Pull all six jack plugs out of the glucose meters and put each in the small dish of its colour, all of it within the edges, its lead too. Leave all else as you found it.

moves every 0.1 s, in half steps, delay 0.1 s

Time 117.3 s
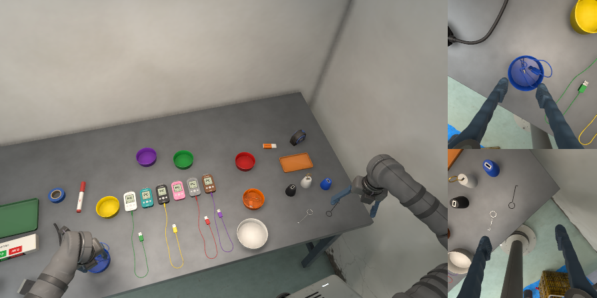C555 R627762370500600500595500468124e683718312 L402787326486598512578503563056e392714238

L504498500502500501540
L502500501500500500540
L500500500500500500540
L500500500500500500533
hold
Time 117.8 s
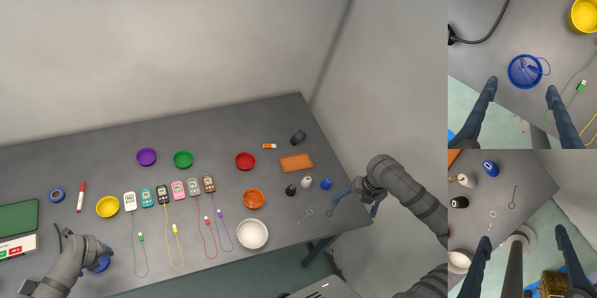C555 R627762370500600500595500468124e683718312 L403786326484598514578504563096e392714236

hold
hold
hold
L506514533494486489472
L512528568487470479500
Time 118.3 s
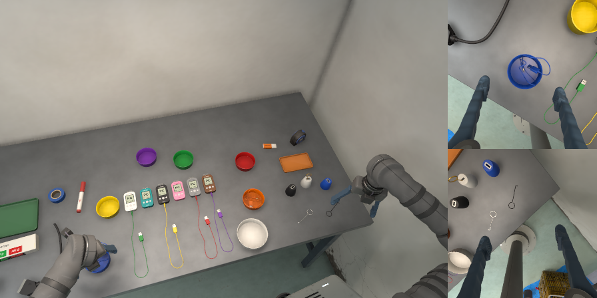C555 R627762370500600500595500468124e683718312 L403786326485598514577503563124e392714236

L515536593481460472500
L515534591481460474500
L513522562488472482500
L507510534
hold
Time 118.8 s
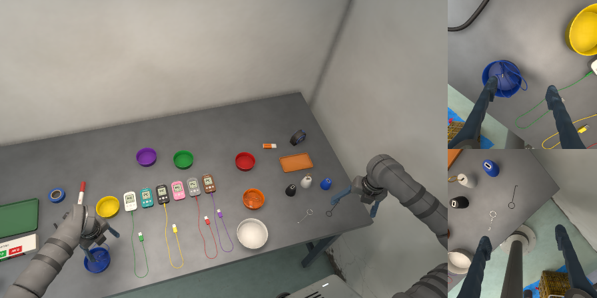C555 R627762370500600500595500468124e682718312 L406793342499600500560501580096e390708261

hold
L498500499500500500500
hold
hold
L500500500
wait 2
L506502502500500500460
L512504503500500500460
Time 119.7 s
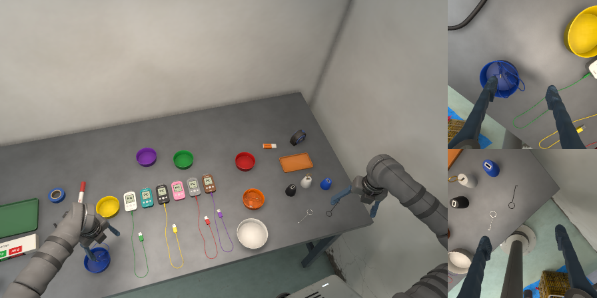C555 R627762370500600500595500468124e683718312 L406793343500600500559500581096e390708263

L512504503500500500460
L506506501500502500460
L502516501500502500460
L500526500500500500460
L499524502500500500460
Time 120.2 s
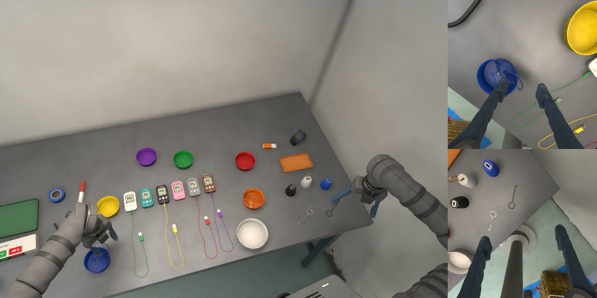C555 R627762370500600500595500468124e683718312 L407794343500600500560500580056e390708264

L500514500500500500460
L500504500500500500471
hold
L500500500
hold
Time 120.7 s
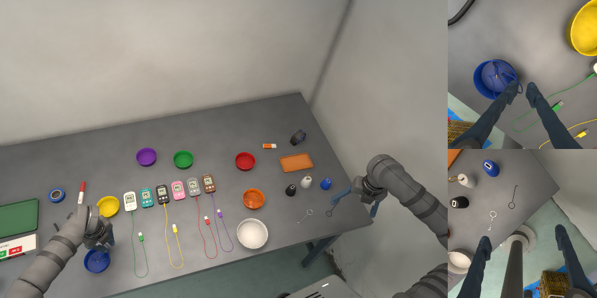C555 R627762370500600500595500468124e683718312 L407797343500600499560500580009e391709265

hold
L499500497
L494494489
L487490475
L476492459
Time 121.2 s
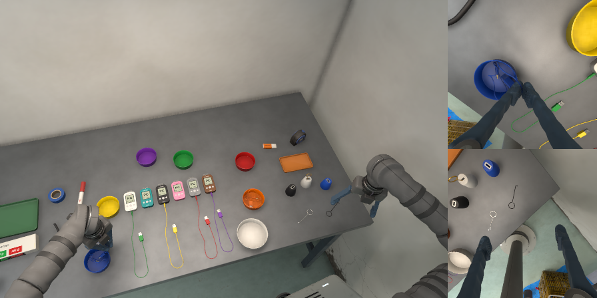C555 R627762370500600500595500468124e683718312 L407797342500600499560500580000e390709264

L469504445
L467520440
L468532443
L477540457
L485540474500500500516
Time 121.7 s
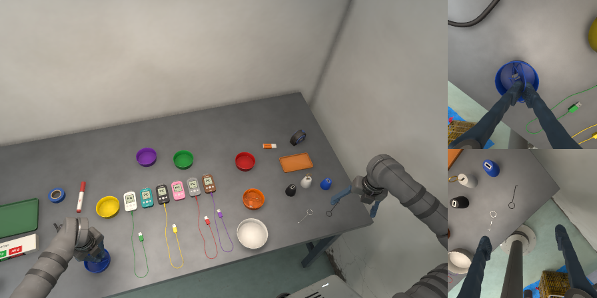C555 R627762370500600500595500468124e683718312 L401798332500600500560500580000e390711252

L494530489
hold
hold
L500500500
L500492500
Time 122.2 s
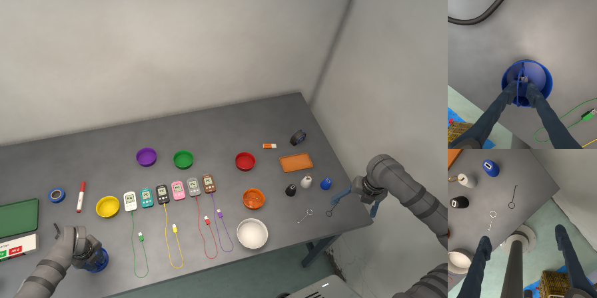C555 R627762370500600500595500468124e683718312 L400804329500600500560500580016e390711250

L500482500
L500466500
L500456500
L500448500
L501448498501504503540
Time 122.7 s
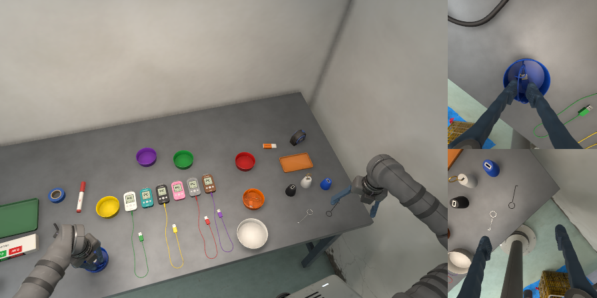C555 R627762370500600500595500468124e683718312 L399798329500600500560500580016e390711248

L507450494508530512540e503510467
L513454490515556522540
L516460487517568527540
L514468487514562528540
L510480491509542519540
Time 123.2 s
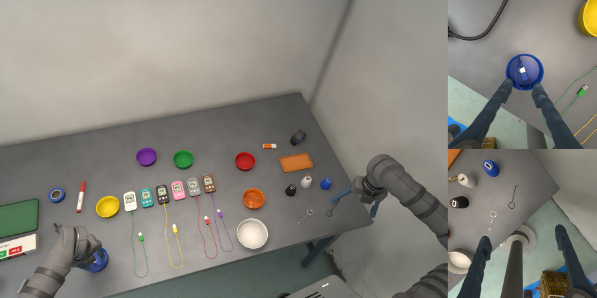C555 R627762370500600500595500468124e683718312 L401788327490599509580503559056e392714239

L506490496504522511540
L502498501501508503540
L499500502500502500536
hold
hold
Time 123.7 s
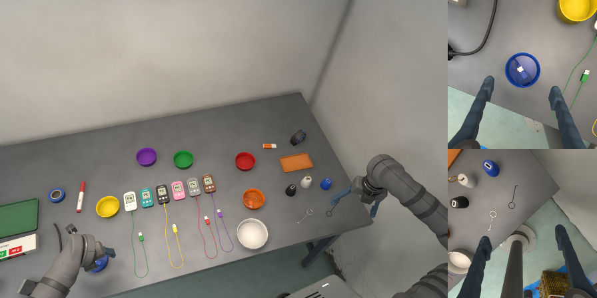C555 R627762370500600500595500468124e683718312 L402786326485598514588507548124e392714236

hold
hold
L512498529496502498460
L525494563493506495460
L544494606490512493460
L554494632487516490500
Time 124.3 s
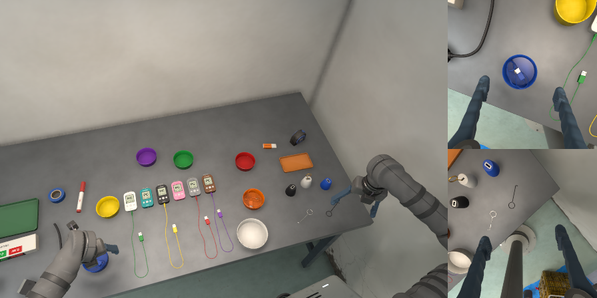C555 R627762370500600500595500468124e683718312 L404786330486598513588506547124e391712242

L562498646487520490460
L564506651488520488460e525462685
L562526646488518488460e539474678
L557548637489518489466e552490664
L544558610493514491500
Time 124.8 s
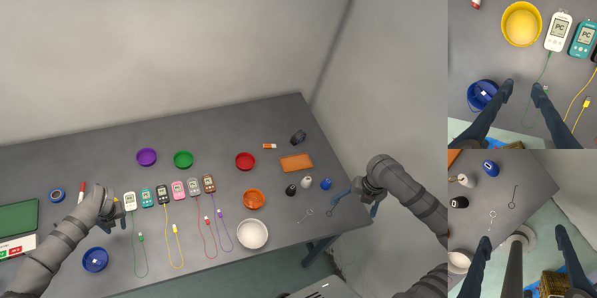C555 R627762370500600500595500468124e682718312 L417788363496600503594503533023e396704287

L533554580497510492500
L518534545
L507518518501502498500
hold
hold
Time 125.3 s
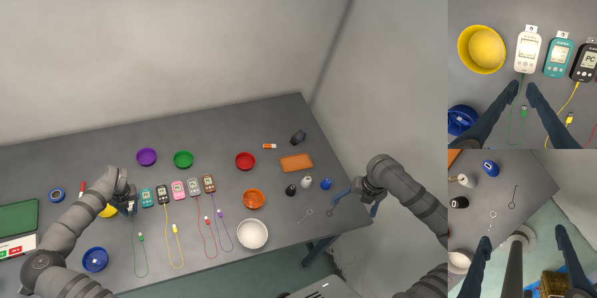C555 R627762370500600500595500468124e683718312 L423796376500600499596500527016e401707300

hold
L498524499
L498548499
L498560499
L500552500
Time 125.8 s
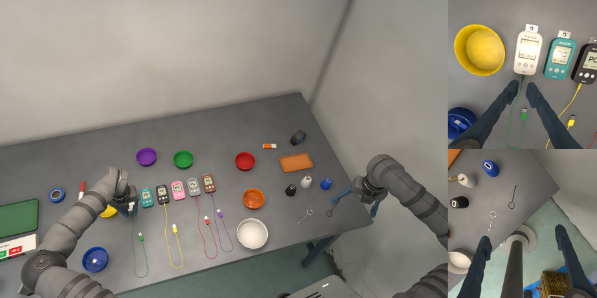C555 R627762370500600500595500468124e683718312 L423801376500600500596500527016e402709300

L500536500
L500524500500500500484
hold
hold
hold
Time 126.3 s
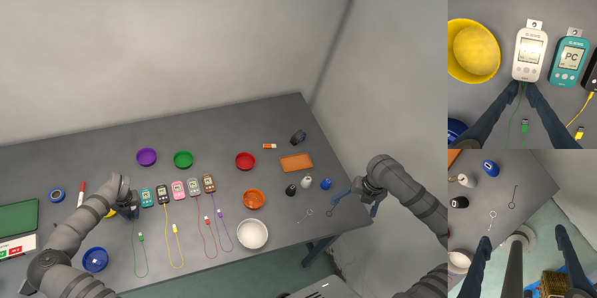C555 R627762370500600500595500468124e683718312 L423807376500600500596500527009e402712301

hold
hold
L501500494
L503500488
L507498479
L509496469
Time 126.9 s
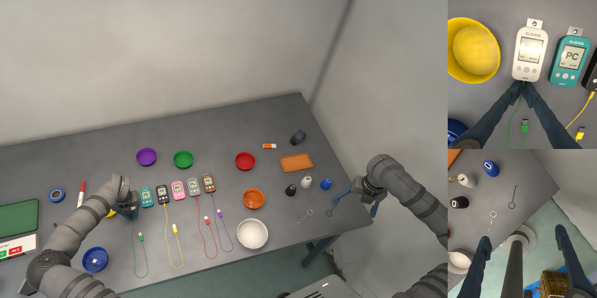C555 R627762370500600500595500468124e683718312 L423807376500600500596500527004e402712301

L514484458500498500500
L515464454502496501500
L518424453504488502500
L522384455505478504500
L524356460507470505500
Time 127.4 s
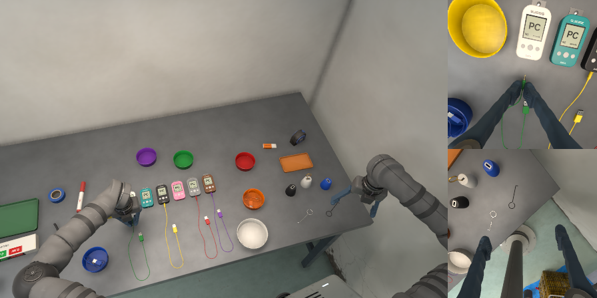C555 R627762370500600500595500468124e683718312 L426796366498600503594501533004e397708290

L522344464508466508500e486448452
L518340473508462508500
L513338480509460508500
L508338486512458507500
L507336490513456506500
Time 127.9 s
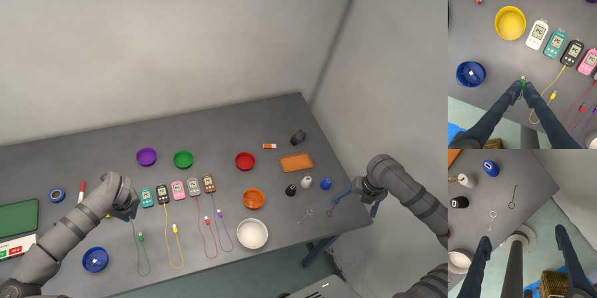C555 R627762370500600500595500468124e683718312 L430763360491599510582502557004e394698281

L506336492515454506500
L505338493515456506500e511440500
L505356493513460506500
L504382495512468503500
L503426497506480501500
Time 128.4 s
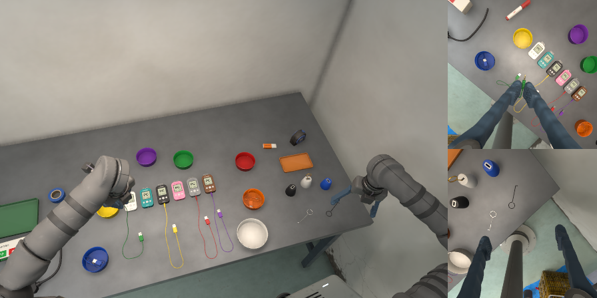C555 R627762370500600500595500468124e683718312 L431733358485597516563497578004e395689280

hold
hold
L500498500
hold
hold
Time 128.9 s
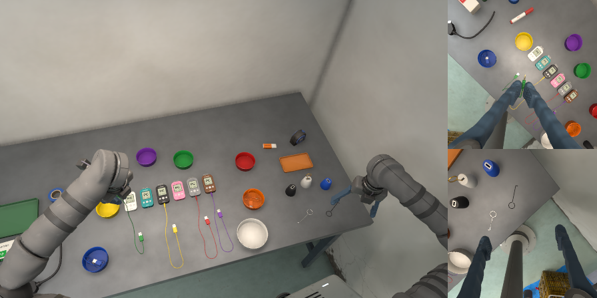C555 R627762370500600500595500468124e683718312 L431726358483597517558495581004e397685280

hold
hold
hold
hold
hold
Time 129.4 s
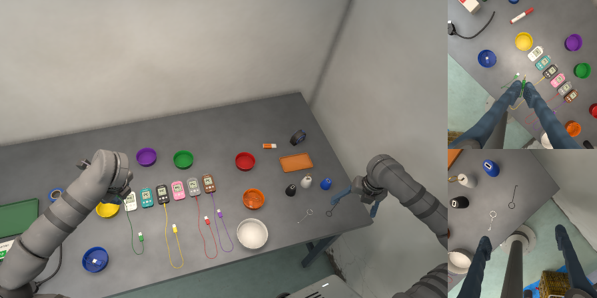C555 R627762370500600500595500468124e683718312 L431726358483597517558495581004e397685280

hold
hold
hold
hold
L499472506
L499444513
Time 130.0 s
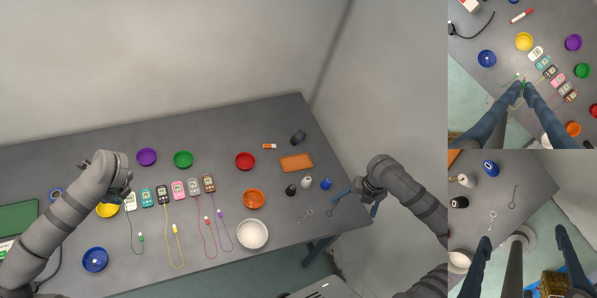C555 R627762370500600500595500468124e683718312 L431726358484597517558495581004e397685280

L497422516
L498418514
L499418513
L500418511
L499426508
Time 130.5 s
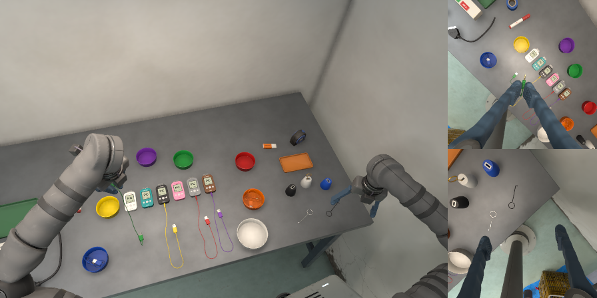C555 R627762370500600500595500468124e683718312 L431710361484597517558495581004e401676283

L500434504
L502436505502498501500
L505432509502496501500
L508432517504494500500
L512438527505492498500
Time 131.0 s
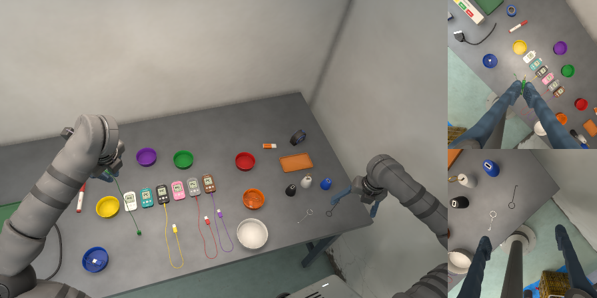C555 R627762370500600500595500468124e683718312 L431696363484597518557495582004e406667285

L517448538508490497500
L523456549511488496500
L526468561513484495500
L531474570516480494500
L537482581519478491500
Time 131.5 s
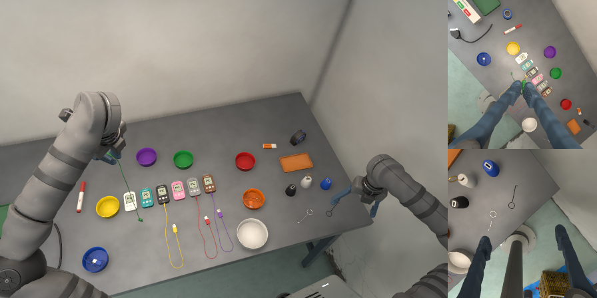C555 R627762370500600500595500468124e683718312 L435685372485596522549488586004e412662293

L541486592520476489500
L547492605523472486500
L551494615524470484500
L558496625528468481500
L560496630528466479500
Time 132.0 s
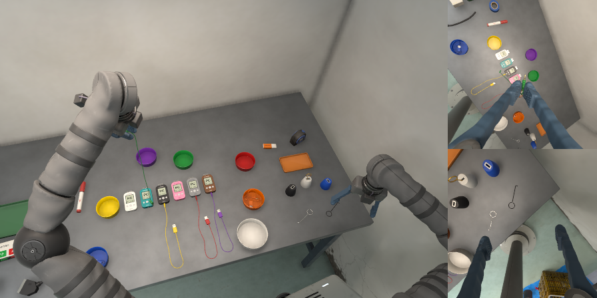C555 R627762370500600500595500468124e682718312 L443683390487594532532473591004e419663304

L561498633528466479500
L559500632528466479500
L556502624527468479500
L551502615527470479500
L547504605524474480500
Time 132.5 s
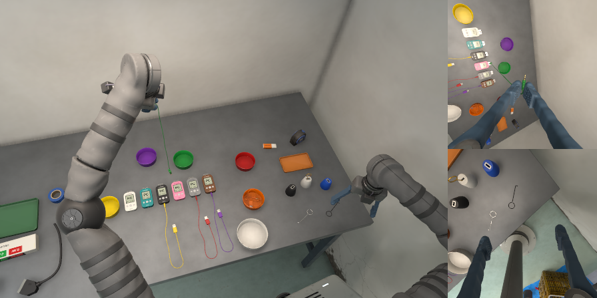C555 R627762370500600500595500468124e682718312 L456683418491588546504454589004e433667321

L542506594520478483500
L537508581518482484500
L531512570515484485500
L525516559514486488500
L520520550511488489500
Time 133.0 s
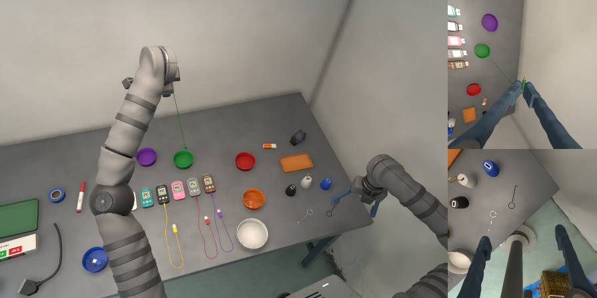C555 R627762370500600500595500468124e682718312 L465684439495582557481443580004e447673333

L518524538509492493500
L512526529507494494500
L508522517
hold
hold
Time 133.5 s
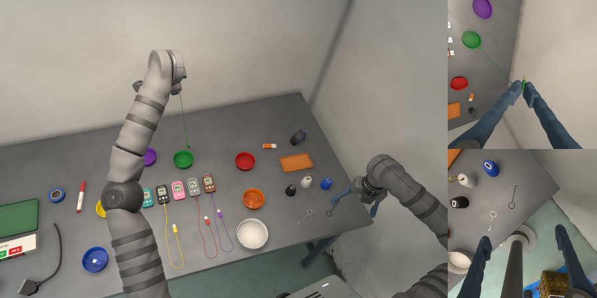C555 R627762370500600500595500468124e683718312 L468689445495579561474440576004e449676335

hold
hold
hold
hold
hold
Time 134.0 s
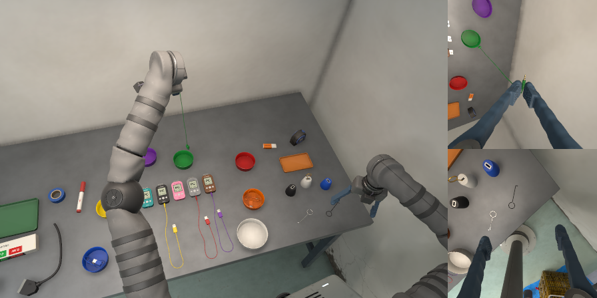C555 R627762370500600500595500468124e683718312 L469689446495579561474440576004e449677335

hold
hold
hold
hold
hold
